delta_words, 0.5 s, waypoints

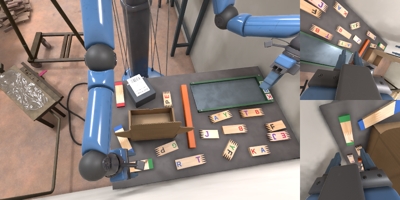R -44 655 38, 37 93 6, -16 0 99, 62. L 476 529 320, -23 88 -41, -83 -40 -40, 26. Base. Camera 1662, 3 90 43, 100 -3 0

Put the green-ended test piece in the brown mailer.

R right 3 down 90 away 1 tipaway 0 L down 72 away 1 tipaway 0 B500500500
